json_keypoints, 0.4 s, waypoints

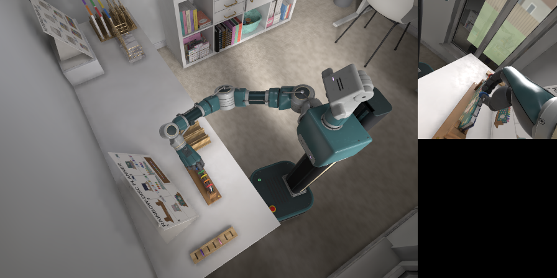R 560 -102 920, -17 23 -96, -36 89 27, 7, tips 15 36 123, 23 57 125, 6 58 125, -10 43 56, -22 42 51. Base. Camera 633 310 1990, -13 -44 -89, -95 32 -1
{"arm": {"points": [579.5, -129.3, 1034.9, 564.3, -114.1, 916.1, 554.7, -90.3, 923.3], "thumb": [14.7, 35.6, 123.0], "index": [23.3, 56.9, 124.9], "middle": [5.9, 57.8, 125.3], "ring": [-10.5, 43.1, 55.7], "little": [-22.2, 42.2, 50.6]}, "base": [0.0, 0.0, 0.000]}

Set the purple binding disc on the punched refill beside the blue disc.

{"arm": {"points": [582.8, -107.3, 1057.8, 567.0, -90.7, 938.9, 559.9, -61.1, 948.3], "thumb": [14.6, 34.0, 124.2], "index": [23.3, 59.9, 124.9], "middle": [5.9, 60.4, 125.3], "ring": [-9.9, 40.7, 60.0], "little": [-21.6, 40.5, 55.3]}}
